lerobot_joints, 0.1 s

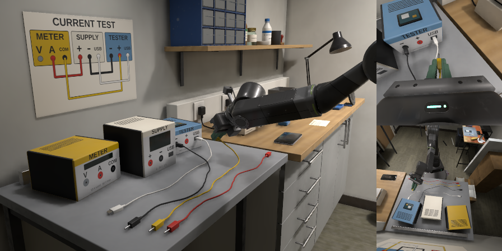R joints 24 30 76 -33 33 45, 615 -385 73, 50 -55 -67, -74 -67 0, 11. Torso joints 207. Camera 477 668 369, 21 -95 -24, -98 -22 -2
{"j1.pos": 24.4, "j2.pos": 29.6, "j3.pos": 76.4, "j4.pos": -33.3, "j5.pos": 32.9, "j6.pos": 44.8, "grip.pos": 10, "t1.pos": 207.1}

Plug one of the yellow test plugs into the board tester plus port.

{"j1.pos": 24.4, "j2.pos": 31.8, "j3.pos": 72.1, "j4.pos": -20.7, "j5.pos": 30.5, "j6.pos": 27.2, "grip.pos": 0, "t1.pos": 207.1}
